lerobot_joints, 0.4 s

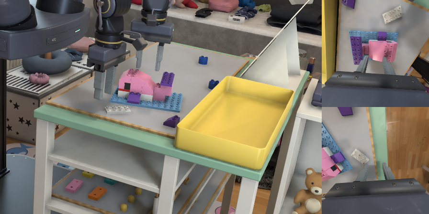R joints -4 41 -26 98 -6 38 -8, 471 -334 76, -1 0 -100, -4 -100 0, 42. L joints -22 70 24 66 -44 65 -18, 504 -136 105, 0 0 -100, -98 -22 0, 42. Torso joints 534. Base. Camera 1007 -1461 545, -30 88 -37, 92 36 12
{"right_j1.pos": -3.7, "right_j2.pos": 41.2, "right_j3.pos": -25.6, "right_j4.pos": 98.3, "right_j5.pos": -6.3, "right_j6.pos": 38.2, "right_j7.pos": -8.4, "right_grip.pos": 38, "left_j1.pos": -22.1, "left_j2.pos": 70.2, "left_j3.pos": 24.5, "left_j4.pos": 66.3, "left_j5.pos": -43.9, "left_j6.pos": 65.3, "left_j7.pos": -18.1, "left_grip.pos": 38, "t1.pos": 534.4, "forward.pos": 0.0, "left.pos": 0.0, "turn_left.pos": 0.0}

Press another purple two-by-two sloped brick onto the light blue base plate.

{"right_j1.pos": -4.9, "right_j2.pos": 51.1, "right_j3.pos": -23.3, "right_j4.pos": 81.1, "right_j5.pos": -3.9, "right_j6.pos": 46.9, "right_j7.pos": -4.9, "right_grip.pos": 38, "left_j1.pos": -7.6, "left_j2.pos": 60.1, "left_j3.pos": 25.4, "left_j4.pos": 81.5, "left_j5.pos": -47.3, "left_j6.pos": 59.8, "left_j7.pos": -28.6, "left_grip.pos": 38, "t1.pos": 534.4, "forward.pos": 0.0, "left.pos": 0.0, "turn_left.pos": 0.0}
